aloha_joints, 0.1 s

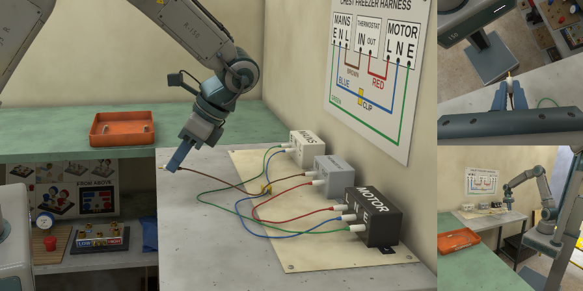R joints 28 31 27 104 1 77 -151, 449 0 115, -47 26 -84, 50 87 -1, 10. Torso joints 498. Camera 206 -810 444, 36 87 -33, 92 -39 0
[0.484, 0.545, 0.479, 1.818, 0.025, 1.341, -2.633, 0.09, 0.498]

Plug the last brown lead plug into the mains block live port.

[0.504, 0.484, 0.473, 1.816, 0.126, 1.353, -2.528, 0.00, 0.498]
